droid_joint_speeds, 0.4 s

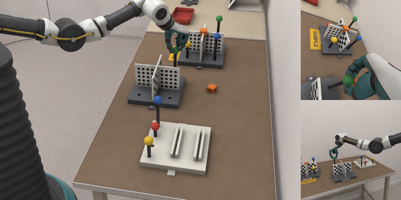R joints 59 12 45 12 -68 -9, 698 -352 175, 0 -1 -100, 100 -1 0, 21, tips 15 27 124, 24 62 125, 6 63 125, -9 36 61, -21 40 52. Torso joints 431. Base. Camera -172 -1318 901, 48 63 -60, 78 -62 -3

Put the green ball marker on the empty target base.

[0.01, 0.00, 0.03, 0.00, -0.04, 0.01, 0.65, -0.007, -0.083, 0.021, 0.005, 0.057, 0.012, 0.002, 0.054, 0.014, 0.000, 0.000, 0.000, 0.000, 0.000, 0.000, 0.000, 0.000, 0.000, 0.000]
